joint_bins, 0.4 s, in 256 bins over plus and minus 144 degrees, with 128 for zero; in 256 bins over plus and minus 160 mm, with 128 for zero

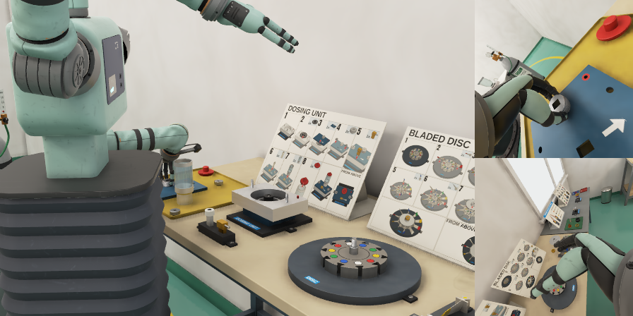R joints -11 147 37 137 -122 49 -5, 404 -145 546, 61 66 -43, 57 -75 -33, 81, tips 13 -10 103, 18 89 104, 3 90 105. L joints -25 16 27 104 25 -112 132, 97 564 29, 0 0 -100, 56 -83 0, 30, tips 13 -18 104, 21 -60 105, 5 -60 105. Torso joints 435. Base. Camera 325 -1212 610, 0 96 -27, 100 -1 -2

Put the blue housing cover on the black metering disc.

128 128 128 128 128 128 128 255 128 128 128 128 128 128 128 128 128 128 127 130 130 129 125 127 46 128 128 128 128 129 127 128 128 128 128 128 128 128
